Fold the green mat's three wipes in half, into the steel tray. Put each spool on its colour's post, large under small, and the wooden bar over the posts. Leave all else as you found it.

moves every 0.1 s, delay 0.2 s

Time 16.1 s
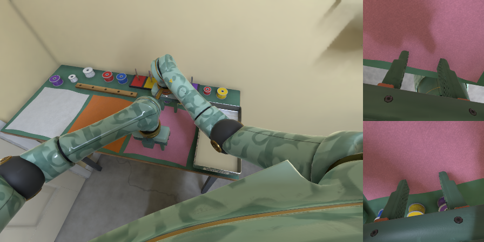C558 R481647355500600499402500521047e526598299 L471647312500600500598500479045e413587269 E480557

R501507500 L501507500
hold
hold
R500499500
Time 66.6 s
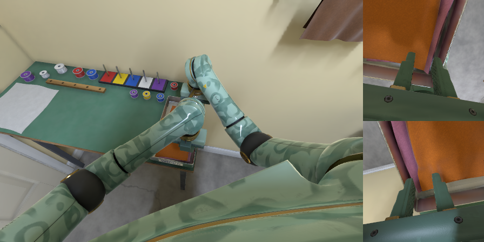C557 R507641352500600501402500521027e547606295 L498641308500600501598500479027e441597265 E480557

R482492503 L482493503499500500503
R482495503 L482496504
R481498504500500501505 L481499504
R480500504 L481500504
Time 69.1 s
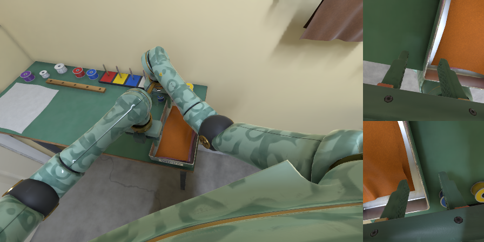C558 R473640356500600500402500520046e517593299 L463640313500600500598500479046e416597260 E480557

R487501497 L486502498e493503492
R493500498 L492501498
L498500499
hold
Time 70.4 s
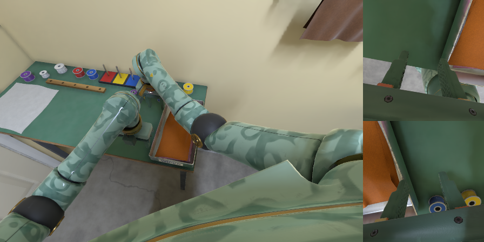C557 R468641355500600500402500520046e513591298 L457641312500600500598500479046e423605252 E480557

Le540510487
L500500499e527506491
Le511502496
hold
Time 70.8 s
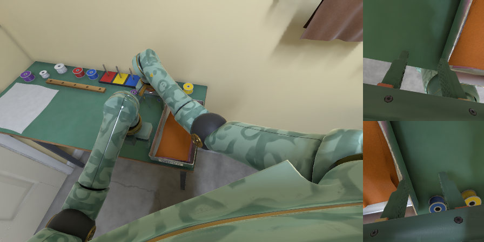C558 R468641355500600500402500520046e513591298 L457641312500600500598500479046e435609247 E480557

hold
hold
hold
B501502500
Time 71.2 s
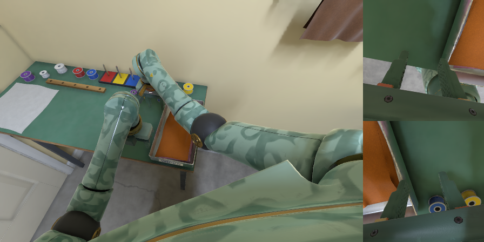C558 R468641355500600500402500520046e513591298 L457641312499600500598501479046e438610246 E480557

B503505500
B506509500
B508512500
B510515500
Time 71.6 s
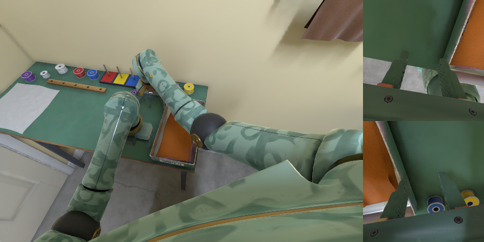C557 R468641355500600500402500520046e513591298 L457641312499600500598501479046e439610246 E480557

B512518500
B514522500
B516525500
B518527500
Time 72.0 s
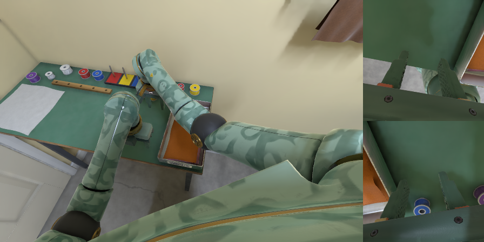C557 R468641355500600500402500520046e512591298 L457641312499600500598501479046e438610247 E480557

B520531500
B521533500
B523536500
B524538500
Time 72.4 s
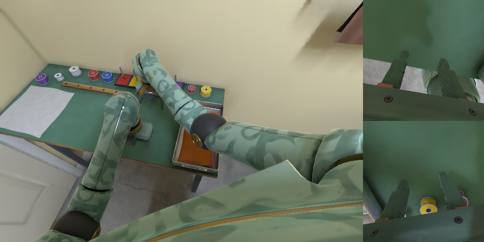C558 R468641355500600500402500520046e514591298 L457641312499600500598501479046e440610246 E480557

B525539500
B527541500
B528542500
B529545500
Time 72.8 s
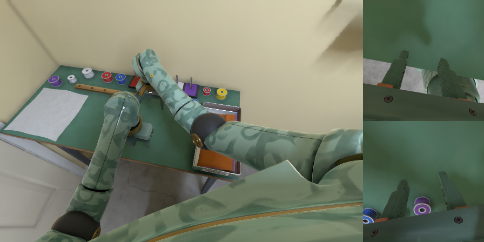C557 R468641355500600500402500520046e515591298 L457641312499600500598501479046e441610246 E480557

B529545500
B529546500
B530546500
B531548500
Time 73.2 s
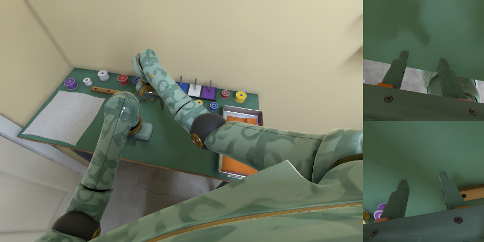C557 R468641355500600500402500520046e516591298 L457641312499600500598501479046e441610246 E480557

B530547500
B530547500
B530547500
B530546500
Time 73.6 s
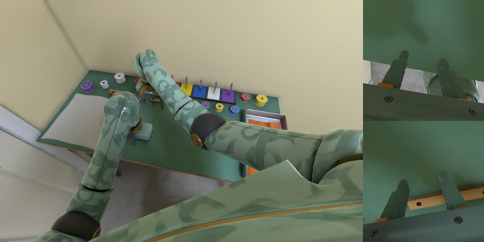C557 R468641355500600500402500520046e513591298 L457641312499600500598501479046e438610247 E480557

B529545500
B528544500
B527542500
B526540500
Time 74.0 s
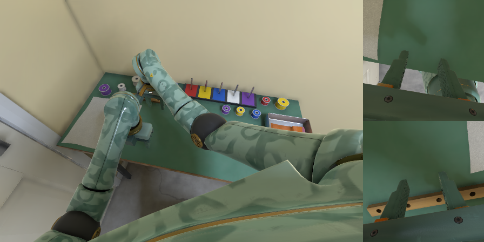C558 R468641355500600500402500520046e515591297 L457641312499600500598501479046e441610246 E480557

B525539500
B523536500
B522534500
B521532500
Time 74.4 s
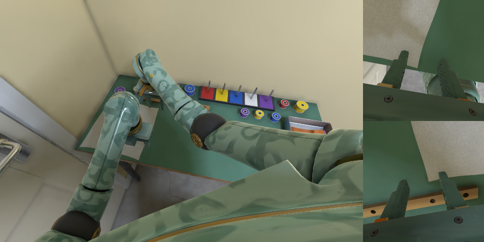C558 R468641355500600500402500520046e515591298 L457641312499600500598501479046e441610246 E480557

B519530500
B517526500
B515524500
B513521500
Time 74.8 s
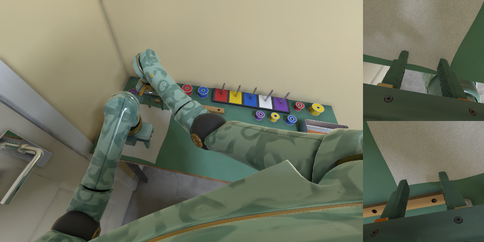C558 R468641355500600500402500520046e515591298 L457641312499600500598501479046e440610246 E480557

B511517500
B509514500
B507510500
B505507500
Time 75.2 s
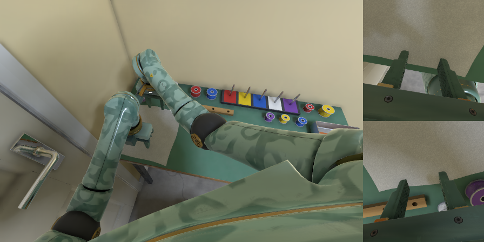C558 R468641355500600500402500520046e513591298 L457641312499600500598501479046e439610246 E480557

hold
hold
hold
R500503499 L500503500
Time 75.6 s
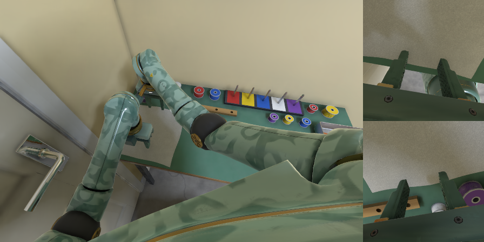C558 R468641355500600500402500520046e513591298 L457641312499600500598501479046e438610246 E480557

R498508499 L499508500
R498511499 L498511499
R498512499 L498512499
R498513499 L499514499
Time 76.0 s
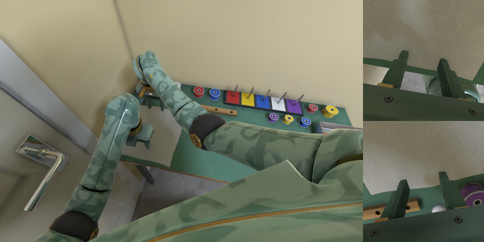C558 R467644355500600500402500521046e512591298 L457643312499600500598501479046e437610246 E480557

R498513499 L499514500500500499500
R498511499 L498512499
R498509499 L498509499
R499505499
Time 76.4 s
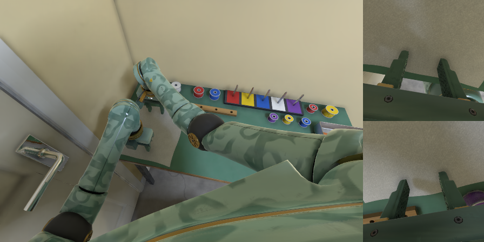C558 R467650354500600500402500520046e511590297 L456650312500600500598500479046e433610245 E480557

L500501500
hold
hold
hold
R500501500 L500501500
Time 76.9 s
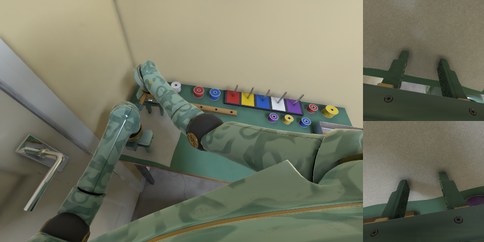C558 R466651354500600500402500521046e510590297 L456651312500600500598500479046e432610245 E480557

R500502500 L500502500
R500503500 L500502499
R500502500 L500502499
R500502500 L501503499
R500503500 L500503500
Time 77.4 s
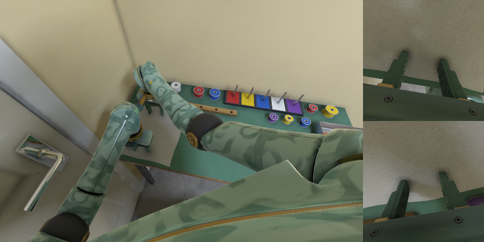C558 R466652354500600500402500520046e510589297 L456652312500600500598500479046e432610245 E480557

L500503500
hold
hold
R501502499500501500496 L500503500500500500496
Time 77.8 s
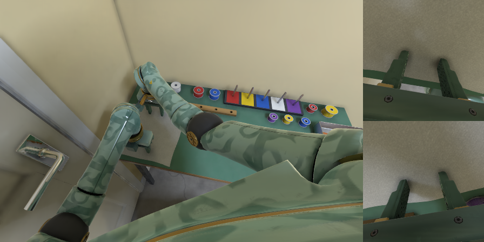C557 R466653355500600501402500520046e510589298 L456653312500600500598500479046e432610245 E480557

hold
R500503500 L500502500
R500503500
R500503500499500500496 L500502500500500500496
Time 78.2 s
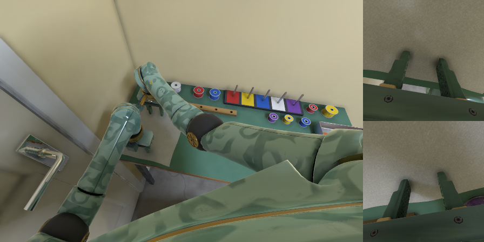C557 R466652355500600501402500521042e510590298 L456653312500600500598500479042e432610245 E480557

hold
R501502500500500500497 L500502500500500500497
hold
R501503500500500500497 L500502500500499500497
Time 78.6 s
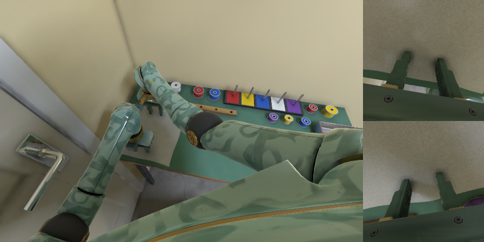C557 R466652355500600500402500521036e510589298 L456653312500600500598500479036e432610245 E480557

hold
R500503500500500500496 L500502499500500500496
hold
R500502499500500500495 L500503500499500500496
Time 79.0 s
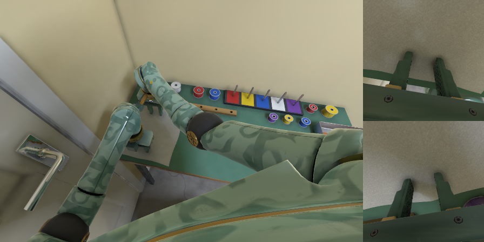C557 R466652355500600500402500521030e510589298 L456653312500600500598500479030e432610245 E480557

hold
L499502500500500500497
R500503499
R500503499500500500496 L500502499500500500497
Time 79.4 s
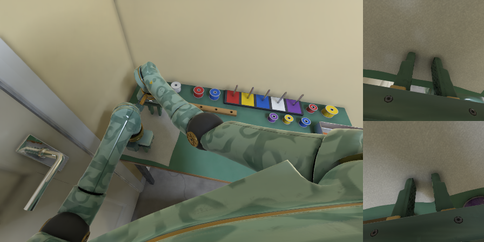C557 R466652355500600500402500521026e510589298 L456653312500600500598500479024e432610245 E480557

hold
R501503499500500500495 L500502499500500500496
hold
R500503500499500500496 L500503499500500500496
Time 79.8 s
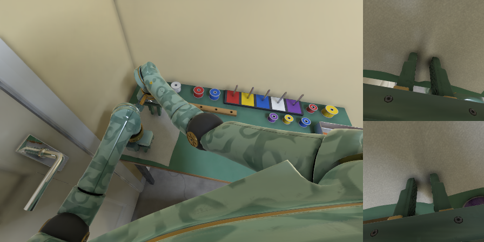C557 R466652355500600501402500521018e510590297 L456653312500600500598500479018e432610245 E480557

hold
R500503499500500500497 L500503500499500500497
hold
R501502499500500500497 L499502499500500500497
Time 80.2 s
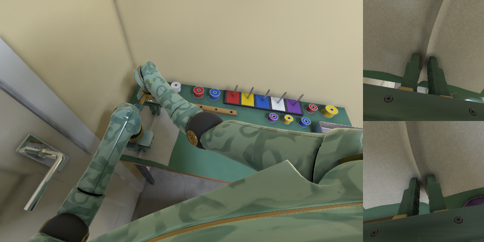C557 R466652355500600500402500521012e510589298 L456653312500600501598501479012e432610245 E480557

hold
R500503499500500500497 L500502499500500500497
hold
hold
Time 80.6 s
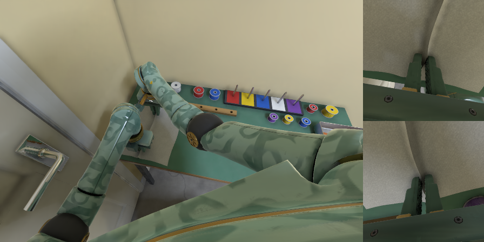C557 R466652355500600500402499521002e510590297 L456653312500600501598500479002e432611245 E480557

L500503500
hold
hold
L500502499
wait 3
R500502500
L500503500
hold
R500503499
L500502499
